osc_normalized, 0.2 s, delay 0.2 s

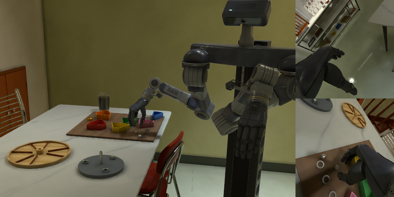R 71 -539 70, 0 0 -100, 86 -51 0, 29, tips 15 25 124, 23 69 125, 6 69 125, -10 40 66, -21 39 60. L 494 144 243, 0 0 -100, -100 -1 0, 96, tips 15 12 123, 21 -106 124, 4 -106 125, -12 -107 122, -28 -104 102. Base. Camera 1435 371 627, -82 -51 -25, -53 85 1

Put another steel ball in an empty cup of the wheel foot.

[0.006, -0.001, -0.021, -0.003, -0.002, -0.009, 0.39, 0.000, 0.000, 0.000, 0.000, 0.000, 0.000, 0.000, 0.000, 0.000, 0.000, 0.000, 0.000, 0.000, 0.000, 0.000, 0.002, 0.000, -0.001, 0.000, 0.000, 0.000, -1.00, 0.000, 0.000, 0.000, 0.000, 0.000, 0.000, 0.000, 0.000, 0.000, 0.000, 0.000, 0.000, 0.000, 0.000, 0.000, 0.000, 0.000, 0.000]
